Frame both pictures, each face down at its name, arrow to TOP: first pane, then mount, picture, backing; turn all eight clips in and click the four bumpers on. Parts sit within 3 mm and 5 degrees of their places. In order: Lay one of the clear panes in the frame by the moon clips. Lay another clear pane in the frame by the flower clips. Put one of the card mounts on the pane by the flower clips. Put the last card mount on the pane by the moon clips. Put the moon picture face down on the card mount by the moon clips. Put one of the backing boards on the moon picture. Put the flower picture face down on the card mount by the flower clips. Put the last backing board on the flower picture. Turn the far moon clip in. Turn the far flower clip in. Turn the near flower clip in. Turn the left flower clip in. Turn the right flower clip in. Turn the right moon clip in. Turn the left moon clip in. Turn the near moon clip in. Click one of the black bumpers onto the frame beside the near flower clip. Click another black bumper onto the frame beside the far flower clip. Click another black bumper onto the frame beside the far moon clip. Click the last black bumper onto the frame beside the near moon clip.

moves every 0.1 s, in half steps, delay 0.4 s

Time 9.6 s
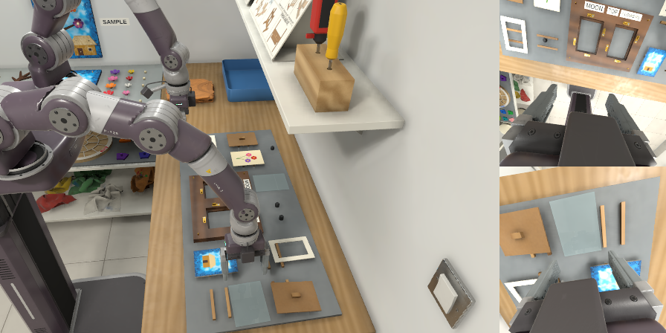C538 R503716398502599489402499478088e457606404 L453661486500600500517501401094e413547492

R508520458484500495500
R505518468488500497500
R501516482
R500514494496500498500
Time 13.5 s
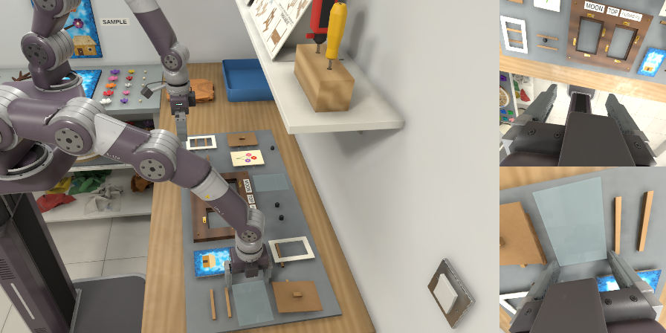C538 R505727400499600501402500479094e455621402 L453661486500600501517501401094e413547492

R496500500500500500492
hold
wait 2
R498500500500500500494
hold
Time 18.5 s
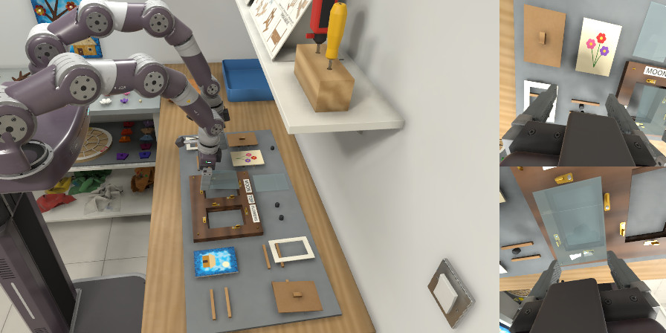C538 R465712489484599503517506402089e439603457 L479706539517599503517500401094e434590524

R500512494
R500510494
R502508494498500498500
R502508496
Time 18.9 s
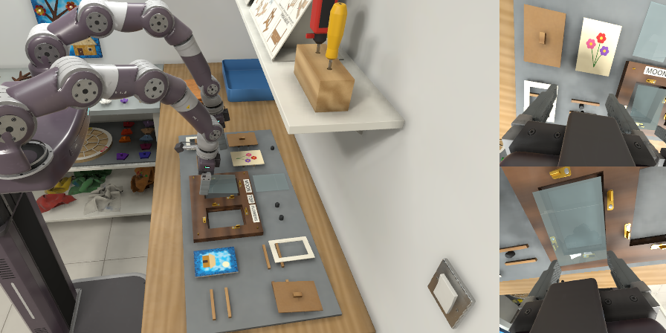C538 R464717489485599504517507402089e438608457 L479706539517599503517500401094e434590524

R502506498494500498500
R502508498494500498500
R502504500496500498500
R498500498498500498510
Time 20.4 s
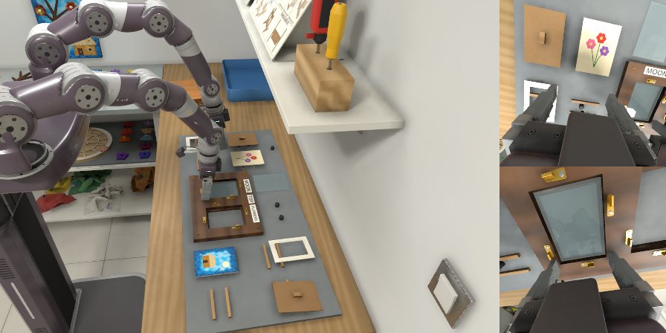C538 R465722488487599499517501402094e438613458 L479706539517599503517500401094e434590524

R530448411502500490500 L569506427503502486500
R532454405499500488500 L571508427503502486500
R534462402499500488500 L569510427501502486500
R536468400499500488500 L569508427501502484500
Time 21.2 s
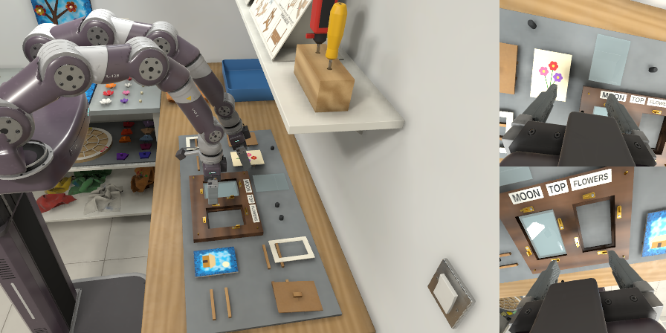C538 R475704463498600501518502402094e443589445 L503710515532595505515500401094e439601508

R503520484e512516493 L506518492
Re506510498 L500508498
hold
R498498498
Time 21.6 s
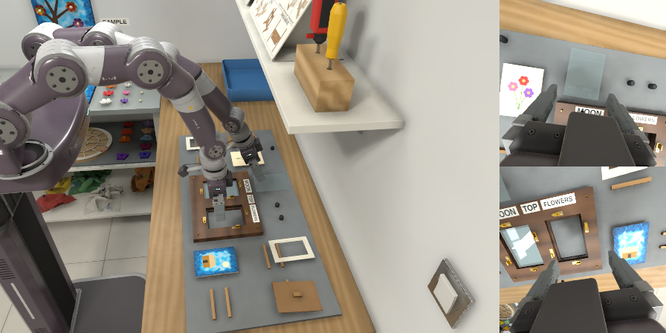C538 R482705446505600502518501402094e448586433 L515714503540592507515501401094e440614499

hold
hold
hold
hold
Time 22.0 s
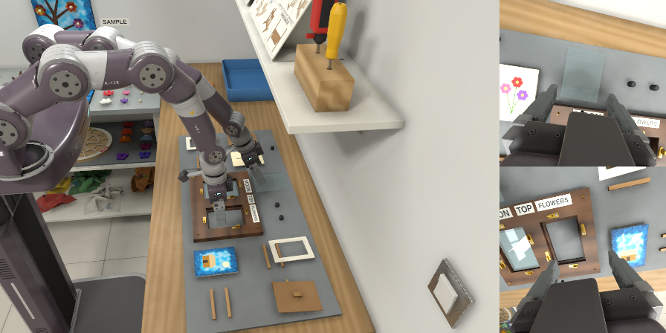C538 R482706446506600502518501402094e449586433 L515716503540591506515500401094e440616499

R498500502
L496498502
R498498502
hold
hold
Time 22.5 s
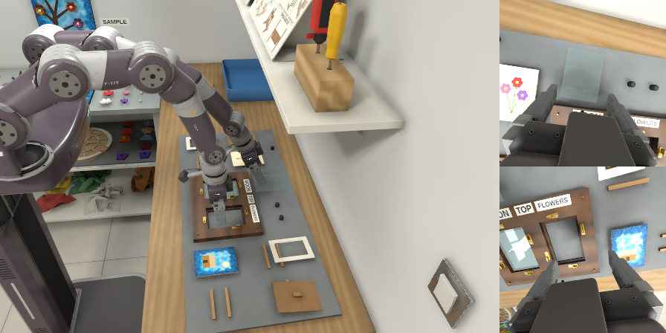C538 R482706446506600502518501402094e449587433 L515716503540591506515500401094e440616499

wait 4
L494518500
L492536502
L492540502
L494532500
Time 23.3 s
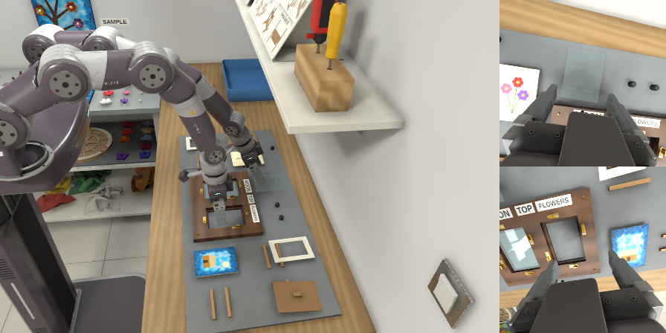C538 R482706446506600502518501402094e449587433 L515716503540591506515500401094e440616499

L494524500502500498500
L496516500
L496508498
hold
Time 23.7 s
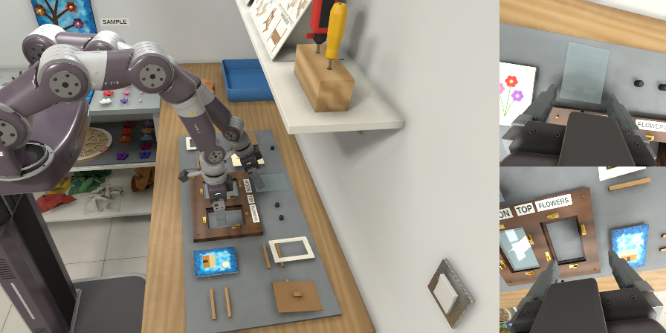C538 R482706446506600502518501402094e449587433 L514723504540591506515500401094e439624500

hold
hold
L496500500500500500492
hold
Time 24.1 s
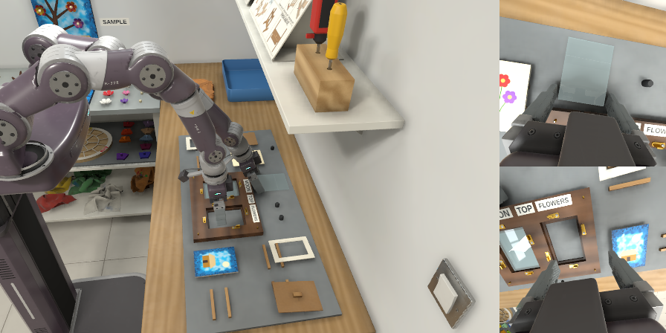C538 R482706446506600502518501402094e449587433 L514726504541591507515501401094e438627499

hold
L496500500500500500494
hold
hold
hold
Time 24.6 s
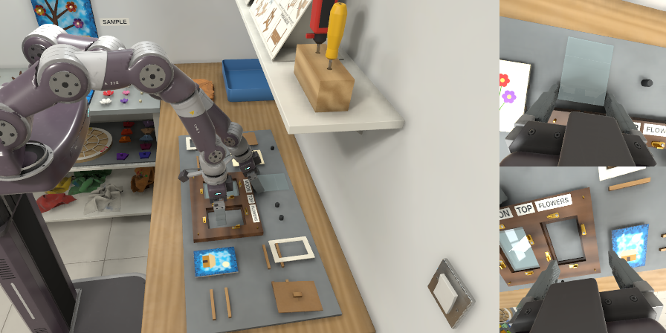C538 R482706446506600502518501402094e449587433 L514726504541591507515501401089e438627499

hold
R498464500 L496474502
R496430500 L494444506
R496406498 L485418523
R496398498498502500500 L472410541
R498394498 L464406556
R498398500 L462408560500498502500
R498418498 L463410564
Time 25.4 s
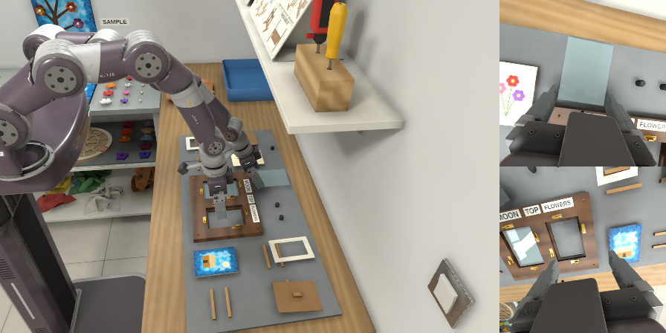C538 R482694446506600502518501402094e445576432 L513717506541591507515500401089e440614501

R498442498498500500500 L461414566
R498468498 L461416568
R498484500 L459420570500498502500
L455424574
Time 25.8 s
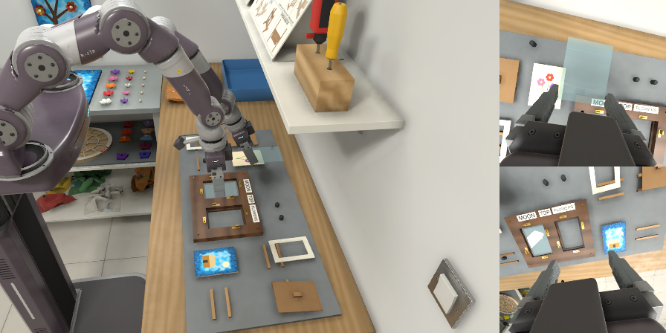C538 R482674446506600501517500401094e438562429 L506698517541591507515500401089e438592508

R498498498 L451428578
L449434582
L448440584
L446450588500498500500
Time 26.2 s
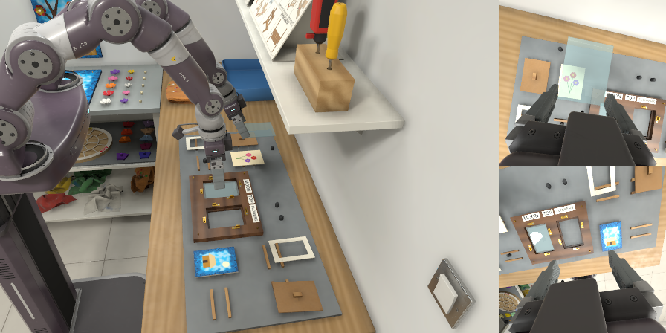C538 R482670446506600501517499401094e437559429 L497682532540591507516500401089e431575517

L444460592
L444474592
L446486590
L459506566
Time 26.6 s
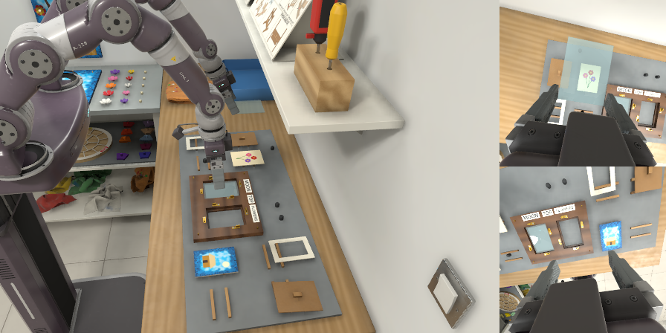C538 R482670446506600500517499401094e437559429 L487669549541591507516500401089e421565526

L476520537
L489520514
hold
L496500498500498500500
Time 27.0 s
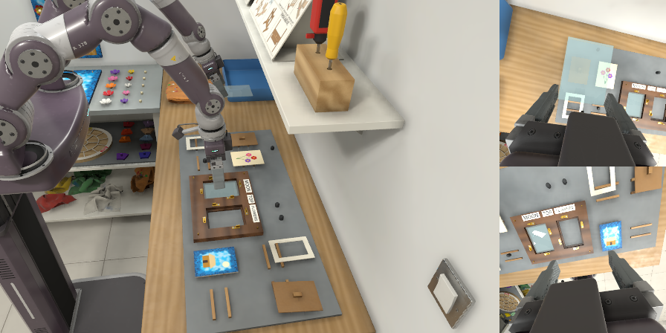C538 R482670446506600500517499401094e437559429 L477667567540591506517500401089e413565535

hold
hold
hold
hold
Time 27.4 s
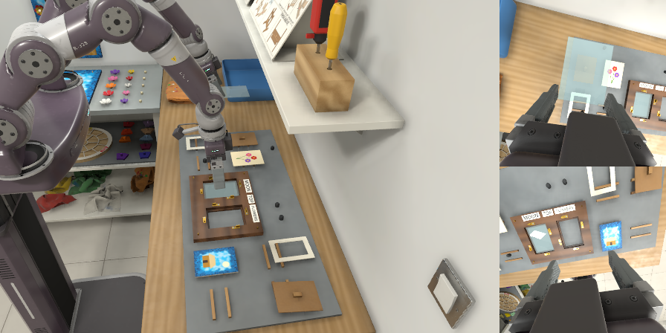C538 R482670446506600500517499401094e437559429 L476670569540591507517500402089e413567537

hold
L500496496
R498498496 L500496494
hold
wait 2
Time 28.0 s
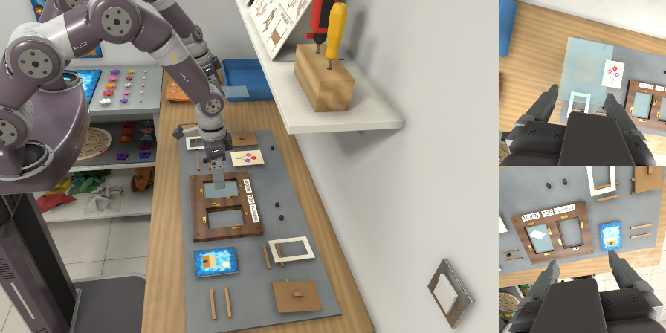C538 R482670446506600500517499401094e437559429 L476670569540591507518500402089e413567537

B504501500
B513502500
R502500498 B523504499
B525504499
B517503499
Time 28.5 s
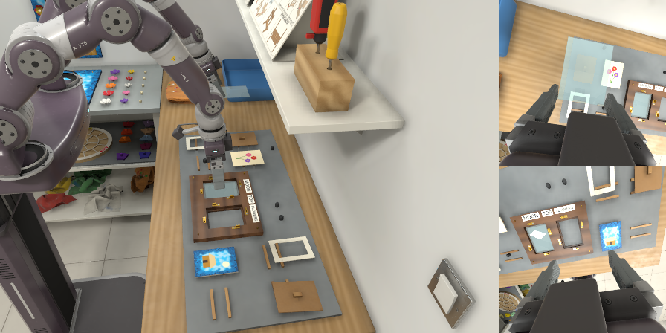C538 R482670445506600500517499401094e437559429 L476670569540591507518500402089e414567537

hold
hold
hold
hold
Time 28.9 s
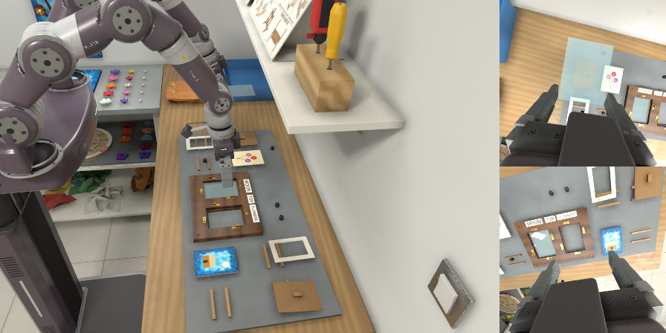C538 R489670448507600500517499401094e444559431 L483670571540591507517500402089e421567539

hold
hold
hold
hold
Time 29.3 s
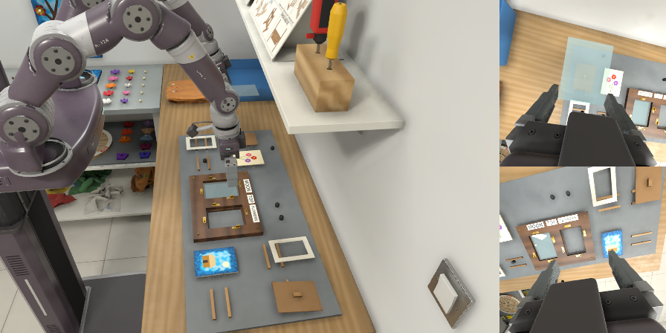C538 R489670448507600501517499401094e445559432 L483669571541591507517500402089e422566539

hold
hold
R500500498 L498500498
R502510498e502512500 L502508498e502512500
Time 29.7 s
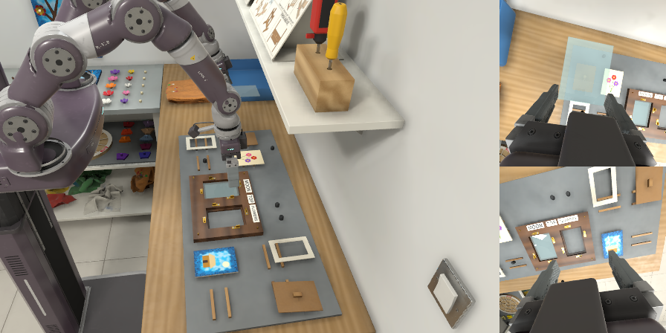C538 R491671448506600500517499401094e446559432 L486670572540591507517500402089e422566539

R500522498e502524500 L500520498e502524500
R498534498e500536500 L498534498e502536500
R496542498e502546502 L496542498e502546502
R498552498e506554502 L496552498e504554502
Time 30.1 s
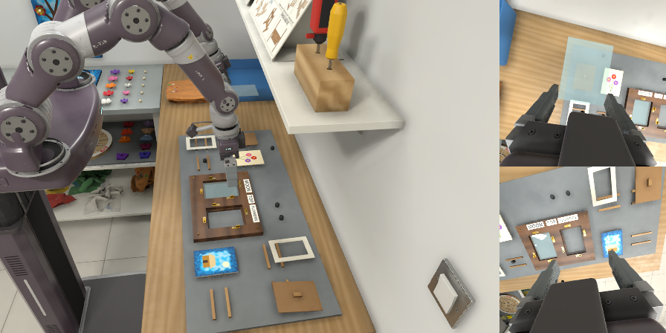C538 R491670448507600500517499401094e446560432 L485670571540591507517500402089e422567539

R498550498e504550502 L498548498e504550502
R500542498e502546500 L500542498e502546500
R500540498e500544500 L500540498e502546500
R498542498e500546500 L498540498e502546500
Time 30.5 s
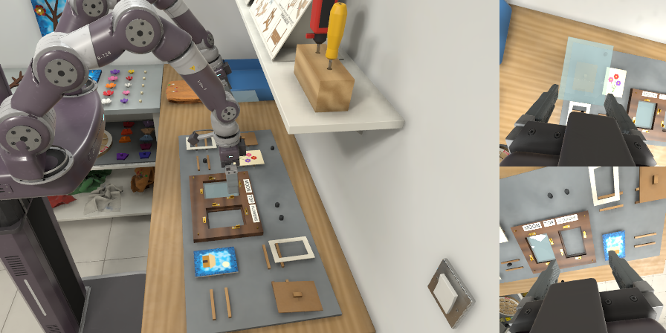C538 R490679448506600500517499401094e446569432 L485679571540591507517500402089e423576540

R496544498e502548500 L498542498e502546500
R498544498e502546500 L498542498e502546500
R498540498e502544500 L498540498e500544500
R500538498e500544500 L498538498e500544500
